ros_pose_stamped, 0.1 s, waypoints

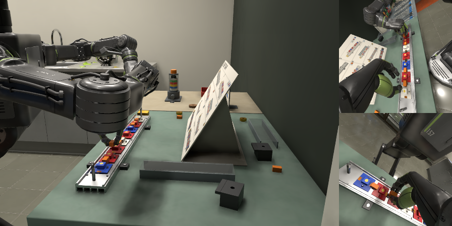R 309 -109 64, 1 0 -100, -94 35 -1, 9, tips 15 34 124, 24 57 125, 7 58 125, -10 43 56, -22 42 51. L 399 195 133, -1 2 -100, -15 99 2, 26, tips 15 -27 125, 24 -67 125, 6 -68 126, -10 -40 66, -21 -39 59. Base. Camera 306 -889 368, 22 94 -28, 97 -22 0
right_pose: {position: {x: 0.3090, y: -0.1086, z: 0.0639}, orientation: {x: -0.570, y: 0.822, z: -0.005, w: 0.004}}
right_gripper: {position: 0.0088}
right_thumb: {thumb_x: 0.0148, thumb_y: 0.0338, thumb_z: 0.1240}
right_index: {index_x: 0.0237, index_y: 0.0574, index_z: 0.1248}
right_middle: {middle_x: 0.0069, middle_y: 0.0576, middle_z: 0.1249}
right_ring: {ring_x: -0.0101, ring_y: 0.0434, ring_z: 0.0556}
right_little: {little_x: -0.0220, little_y: 0.0417, little_z: 0.0507}
left_pose: {position: {x: 0.3985, y: 0.1946, z: 0.1332}, orientation: {x: 0.078, y: -0.997, z: -0.011, w: 0.003}}
left_gripper: {position: 0.0259}
left_thumb: {thumb_x: 0.0147, thumb_y: -0.0265, thumb_z: 0.1248}
left_index: {index_x: 0.0238, index_y: -0.0671, index_z: 0.1254}
left_middle: {middle_x: 0.0060, middle_y: -0.0677, middle_z: 0.1256}
left_ring: {ring_x: -0.0102, ring_y: -0.0403, ring_z: 0.0659}
left_little: {little_x: -0.0213, little_y: -0.0394, little_z: 0.0592}
base: {forward: 0.0000, left: 0.0000, turn_left: 0.000}

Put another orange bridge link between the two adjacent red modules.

right_pose: {position: {x: 0.3090, y: -0.1097, z: 0.0581}, orientation: {x: -0.569, y: 0.822, z: -0.004, w: 0.003}}
right_gripper: {position: 0.0000}
right_thumb: {thumb_x: 0.0168, thumb_y: 0.0533, thumb_z: 0.1164}
right_index: {index_x: 0.0221, index_y: 0.0480, index_z: 0.1220}
right_middle: {middle_x: 0.0054, middle_y: 0.0480, middle_z: 0.1202}
right_ring: {ring_x: -0.0103, ring_y: 0.0437, ring_z: 0.0554}
right_little: {little_x: -0.0214, little_y: 0.0413, little_z: 0.0511}
left_pose: {position: {x: 0.3985, y: 0.1943, z: 0.1332}, orientation: {x: 0.083, y: -0.996, z: -0.012, w: 0.003}}
left_gripper: {position: 0.0252}
left_thumb: {thumb_x: 0.0148, thumb_y: -0.0265, thumb_z: 0.1248}
left_index: {index_x: 0.0237, index_y: -0.0674, index_z: 0.1253}
left_middle: {middle_x: 0.0060, middle_y: -0.0675, middle_z: 0.1255}
left_ring: {ring_x: -0.0103, ring_y: -0.0403, ring_z: 0.0661}
left_little: {little_x: -0.0209, little_y: -0.0395, little_z: 0.0592}
base: {forward: 0.0006, left: 0.0000, turn_left: 0.000}
